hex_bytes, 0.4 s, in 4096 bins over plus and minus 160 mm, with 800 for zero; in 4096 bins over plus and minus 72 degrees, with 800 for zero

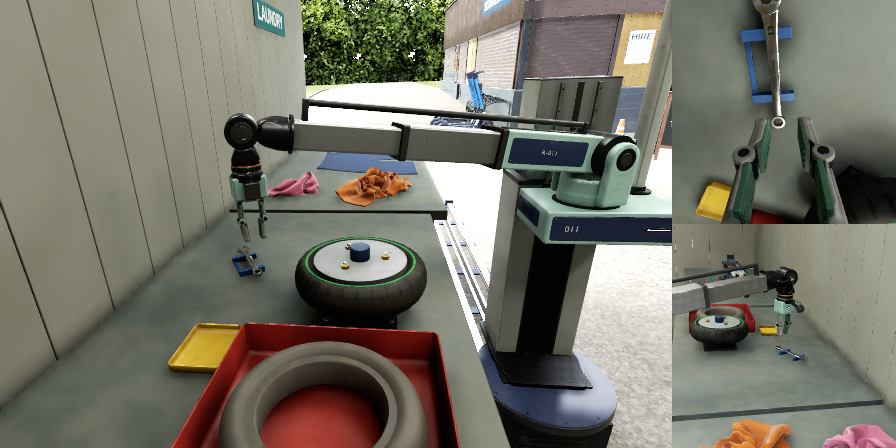R -198 327 814, 1 100 0, 91 0 41, 26. Base. Camera 429, -1 36 93, 100 3 0

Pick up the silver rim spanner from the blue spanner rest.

8927CB8857FF8097F2B9F800800800
